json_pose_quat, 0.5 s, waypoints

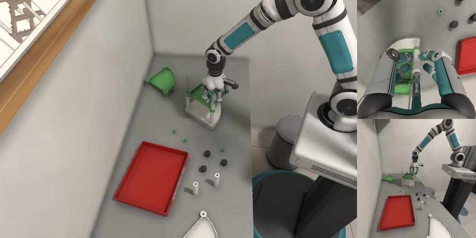R 548 -30 219, 0 0 -100, 87 50 0, 32, tips 0 -24 146, 23 -8 147, 14 19 146, -14 19 146, -23 -7 146. Base. Camera 233 787 1110, 34 -54 -77, -88 -48 -5
{"arm": {"position": [0.548, -0.030, 0.219], "rotation": [0.001, -0.499, -0.866, 0.002], "gripper": 0.032, "thumb": [0.000, -0.024, 0.146], "index": [0.023, -0.008, 0.147], "middle": [0.014, 0.019, 0.146], "ring": [-0.014, 0.019, 0.146], "little": [-0.023, -0.007, 0.146]}, "base": [0.000, 0.000, 0.000]}

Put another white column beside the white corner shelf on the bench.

{"arm": {"rotation": [-0.001, -0.499, -0.866, 0.001], "gripper": 0.019, "thumb": [0.000, -0.017, 0.146], "index": [0.015, -0.005, 0.147], "middle": [0.009, 0.012, 0.146], "ring": [-0.009, 0.014, 0.146], "little": [-0.016, -0.005, 0.146]}}
